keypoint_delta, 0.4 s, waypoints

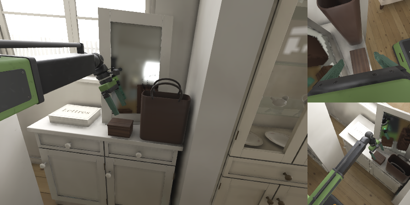R -153 313 691, 45 89 -5, -10 0 -99, 110. Camera 471, 3 36 93, 100 -8 0

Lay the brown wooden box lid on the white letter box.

R498524500503498500503498500
